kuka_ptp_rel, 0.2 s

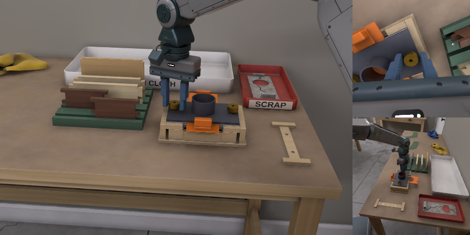R joints -4 42 22 78 -17 63 67, 639 172 77, 1 0 -100, 64 77 0, 34. Torso joints 434. Camera -186 422 496, 84 -26 -47, -29 -96 2

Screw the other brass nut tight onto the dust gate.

PTP_REL {A1 2.88, A2 1.03, A3 5.09, A4 -0.21, A5 -3.96, A6 1.17, A7 -23.55}
